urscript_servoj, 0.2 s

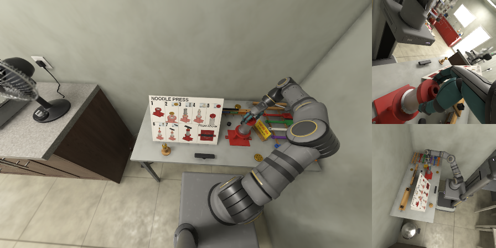R joints 58 52 48 67 -7 98 -126, 444 -169 200, 0 0 -100, -36 93 0, 52, tips 13 5 105, 18 69 105, 4 69 105. Torso joints 574. Base. Head 3 54. Camera 13 161 737, 59 3 -81, 5 -100 0
servoj([1.0073, 0.9126, 0.8326, 1.1616, -0.1213, 1.7050, -2.1993])
rq_move(91)
set_thumb([0.013, 0.005, 0.105])
set_index([0.018, 0.069, 0.105])
set_middle([0.004, 0.069, 0.105])
set_torso([0.574])
set_base([0.000, 0.000, 0.0000])
set_head([0.0512, 0.9437])

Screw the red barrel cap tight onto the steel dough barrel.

servoj([1.0073, 0.9154, 0.8309, 1.1634, -0.1229, 1.7012, -2.2013])
rq_move(138)
set_thumb([0.014, 0.026, 0.103])
set_index([0.018, 0.057, 0.103])
set_middle([0.003, 0.061, 0.103])
set_head([0.0488, 0.9424])
